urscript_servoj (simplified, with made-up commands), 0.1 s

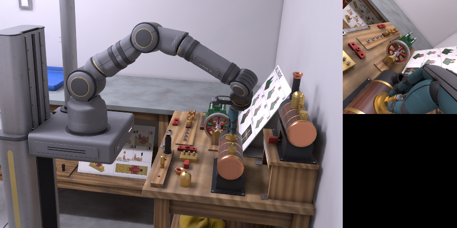R joints 3 45 -8 71 43 78 -116, 542 31 157, 0 0 -100, -2 100 0, 5, tips 12 29 105, 20 46 106, 5 47 106. Torso joints 583. Base. Camera 505 -1173 636, -13 93 -34, 99 15 4
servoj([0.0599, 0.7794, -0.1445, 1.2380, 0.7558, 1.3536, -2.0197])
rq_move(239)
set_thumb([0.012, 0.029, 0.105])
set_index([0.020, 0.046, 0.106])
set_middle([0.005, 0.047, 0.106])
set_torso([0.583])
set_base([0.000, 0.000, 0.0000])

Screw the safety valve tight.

servoj([0.0061, 0.5757, -0.1907, 1.5798, 0.9036, 0.9695, -1.7573])
rq_move(255)
set_thumb([0.014, 0.043, 0.100])
set_index([0.019, 0.041, 0.103])
set_middle([0.005, 0.041, 0.102])
set_base([0.000, 0.000, 0.0002])
